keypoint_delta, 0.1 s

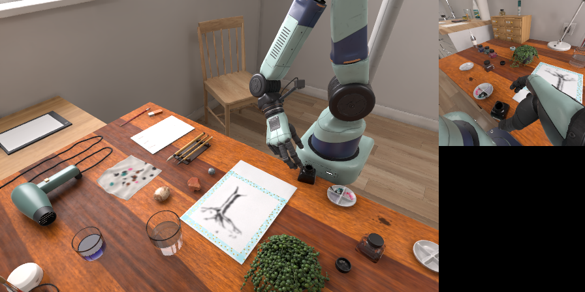R 225 513 569, 58 79 -21, -34 0 -94, 76, tips 15 1 125, 23 92 126, 6 92 125, -10 40 66, -22 39 60. Camera 601, -2 64 77, 100 3 0

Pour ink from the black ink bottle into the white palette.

R506510497495500488504501513t500509500i500496500m500495500r500500500l500500499
